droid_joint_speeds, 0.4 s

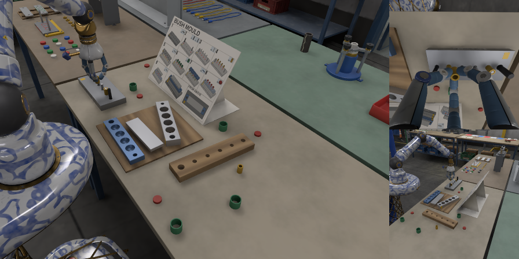R joints -63 51 -34 87 33 53 -32, 464 342 105, 0 0 -100, 65 76 0, 12, tips 0 -12 145, 13 7 147, -14 7 146. Torso joints 577. Base. Camera -30 -622 707, 57 50 -64, 68 -73 3

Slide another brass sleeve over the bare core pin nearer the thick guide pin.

[0.11, 0.35, 0.06, -0.73, -0.04, 0.32, 0.17, 1.00, 0.000, 0.000, 0.000, 0.000, 0.000, 0.000, 0.000, 0.000, 0.000, 0.001, 0.000, 0.000, 0.000]
